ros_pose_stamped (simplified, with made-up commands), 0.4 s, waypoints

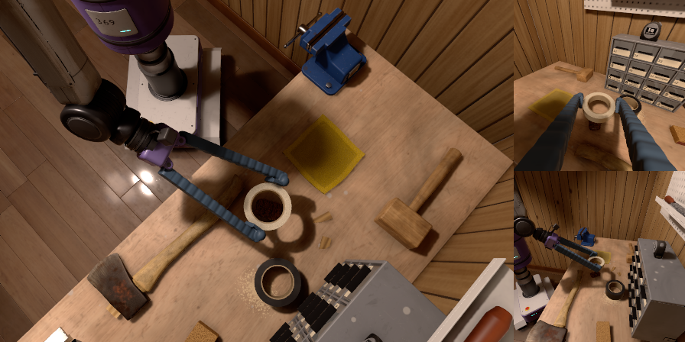R 734 465 140, 33 74 -59, 91 -42 -1, 110. Camera 849 446 942, -24 0 -97, 1 100 -1
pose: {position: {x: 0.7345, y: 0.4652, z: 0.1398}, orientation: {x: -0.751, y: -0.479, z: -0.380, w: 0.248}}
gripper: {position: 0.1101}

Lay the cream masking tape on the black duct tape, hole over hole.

pose: {position: {x: 0.8918, y: 0.4823, z: 0.1310}, orientation: {x: -0.779, y: -0.430, z: -0.401, w: 0.220}}
gripper: {position: 0.1005}
